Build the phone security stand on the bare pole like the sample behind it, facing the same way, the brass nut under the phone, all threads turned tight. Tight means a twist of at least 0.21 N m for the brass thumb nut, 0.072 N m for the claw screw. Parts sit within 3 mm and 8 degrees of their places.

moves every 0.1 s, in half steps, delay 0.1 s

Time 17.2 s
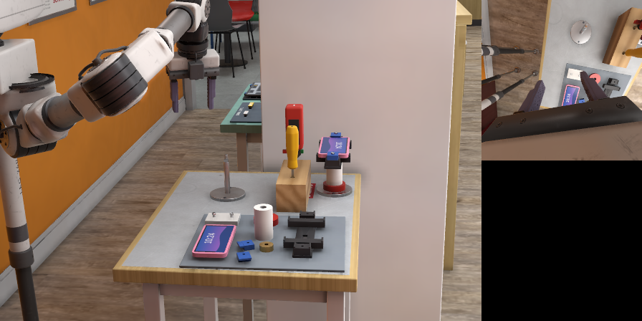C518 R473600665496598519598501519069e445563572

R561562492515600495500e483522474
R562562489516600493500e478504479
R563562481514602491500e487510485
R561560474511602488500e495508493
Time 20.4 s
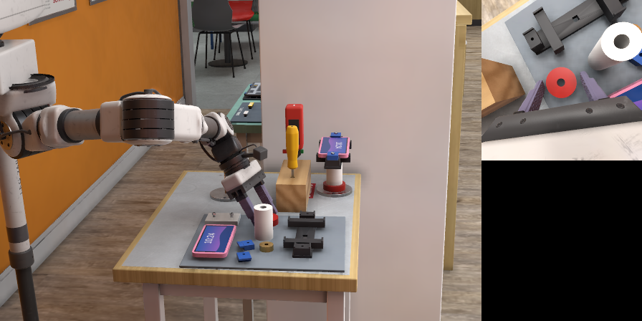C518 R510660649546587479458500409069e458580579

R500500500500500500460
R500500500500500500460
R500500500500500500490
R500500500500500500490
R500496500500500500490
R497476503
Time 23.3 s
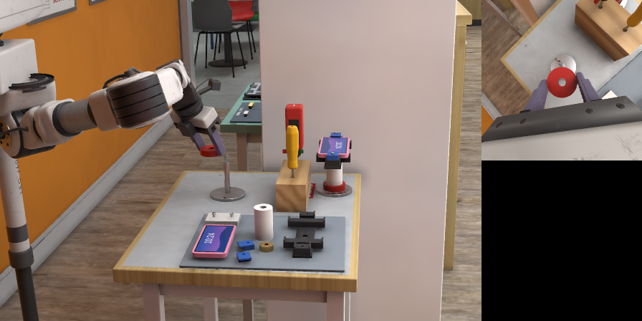C518 R481631693531587538577500436055e457571581

R539510547
R528516532
R515524517
R507536506
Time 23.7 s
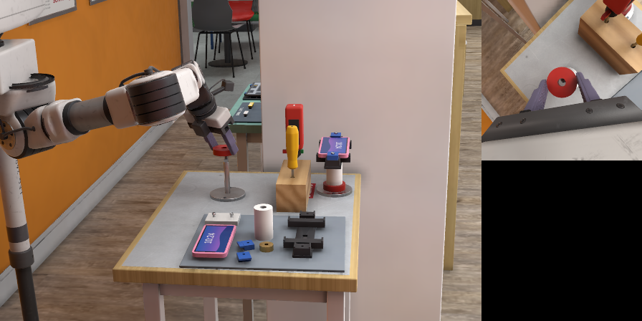C518 R487634700532587538577500436055e462573588

R502546502
R500556500
R500562500
R500564498
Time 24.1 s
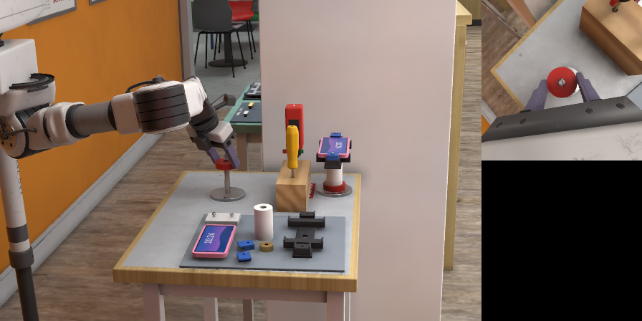C518 R487643700532587538577500436055e464577589

R500562498
R500554500
R500546500
R500534500
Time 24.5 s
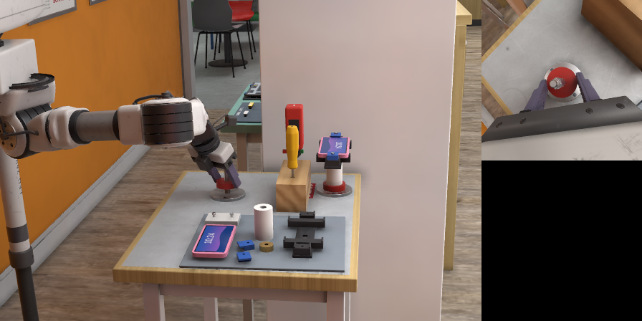C518 R487656700531587539577500436055e466584589

R500522498
R500510500
hold
hold
R500500500500500500500
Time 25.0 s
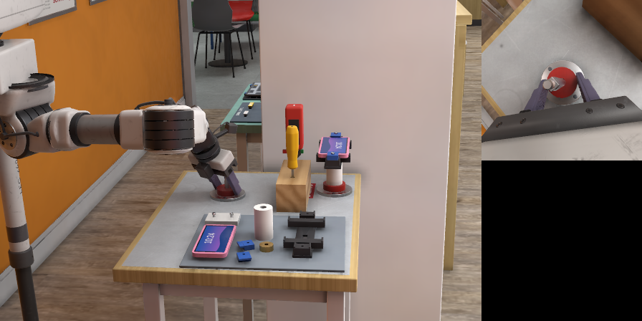C518 R487659700532587539577501436055e466588590

hold
hold
hold
R500500500500500500514
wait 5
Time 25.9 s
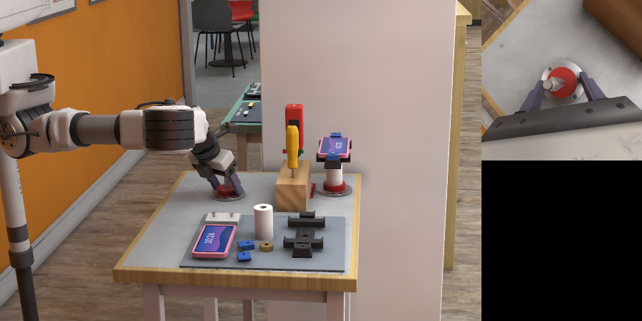C518 R487659700532586539577501436069e466588589

R500492500500500500485
R500472498
R497454483498498500500
R495446446493494503500
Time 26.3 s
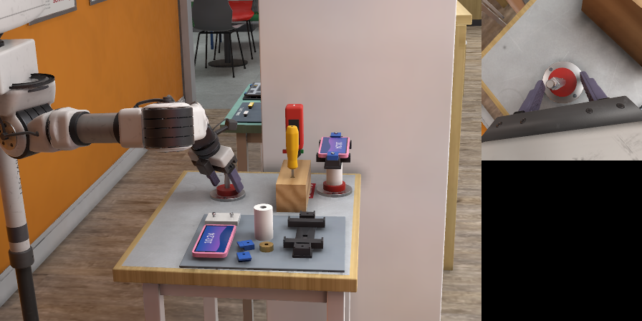C518 R487654699531587539577500437069e465584588

R493450409491488506500
R492462384485482511500
R494472372481476514500
R503478370476474515500
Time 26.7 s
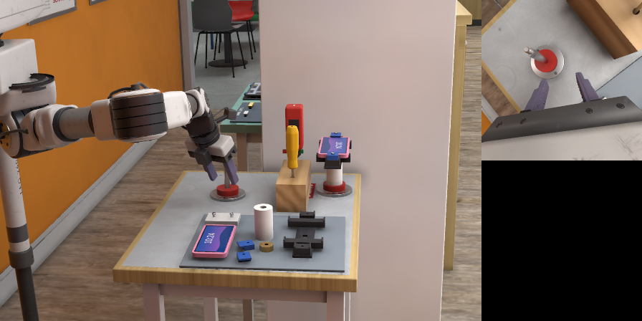C518 R485646677522592533584500446054e451576572

R517478371477474513500
R535476374475472511500
R550476378475472511500
R565476387473474511500
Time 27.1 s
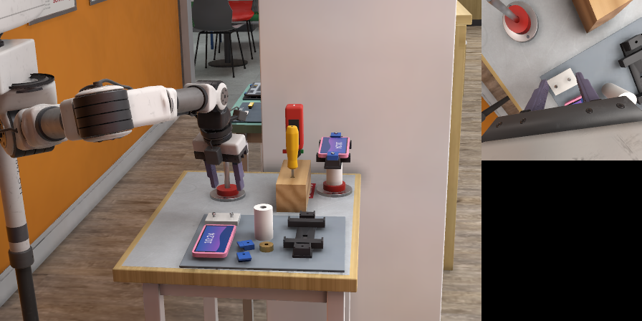C518 R490641655510597522592499461054e441573564

R573478397474474509500
R572484409474474507500
R561494425476476505500
R541508449483482503500
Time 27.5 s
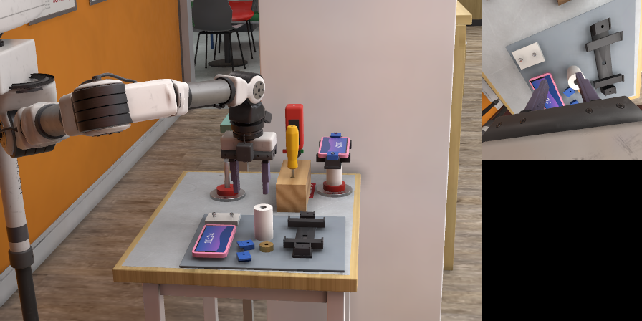C518 R505638632500600505598500481054e442570566

R522514472488490499500
R508512490
R503504497
R502500500500500500500
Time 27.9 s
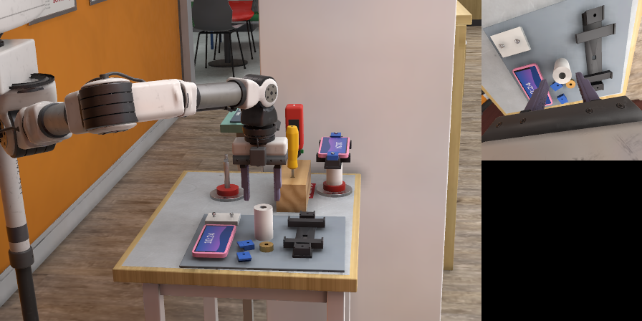C518 R508640629500600499599500485054e443570567

hold
hold
hold
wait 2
R500524500
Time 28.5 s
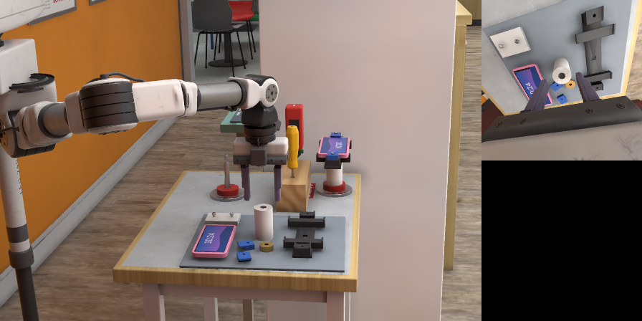C518 R508640629500600500599500486054e443571567

R500546500
R500552500
R500540500
R500522500
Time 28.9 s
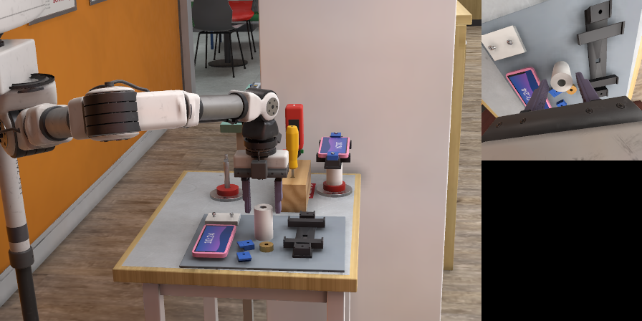C518 R508648629500600500599500486054e444574567

R500508500
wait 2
R500500500500500500460
R500500500500500500460
R500500500500500500460
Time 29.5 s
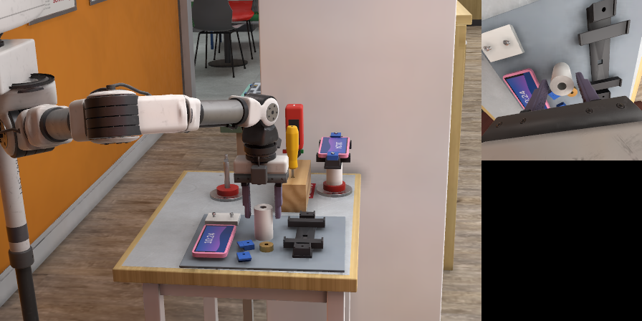C518 R508649629500600500599500486054e445575566

hold
R500500500500500500460
hold
R500486502
R499462506
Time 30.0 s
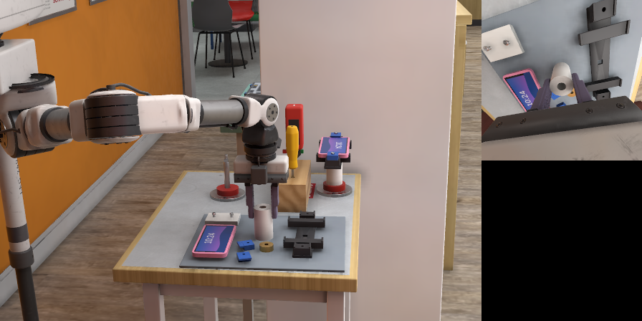C518 R508649629500600500599500486039e445575567

R492440529
R478428565
R469430598
R464436613502500500500e539482549
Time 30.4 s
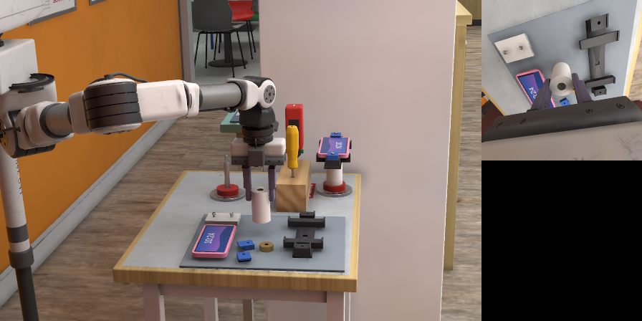C518 R506639635500600500599500485039e446570569

R461442618e547502551
R461446618e548496561
R463446619e551498570
R463444619e551498578
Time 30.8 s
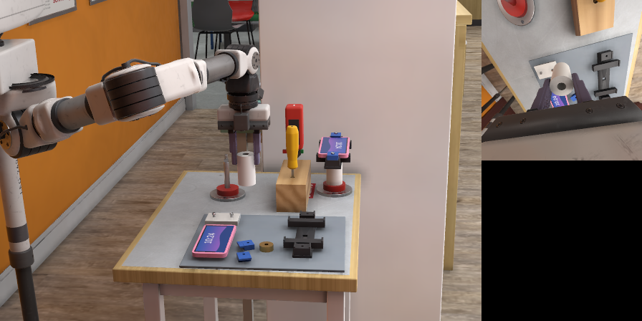C518 R499627659500600500599500485039e454567580

R461448618
R460452620
R463470615
R468494604502500500500
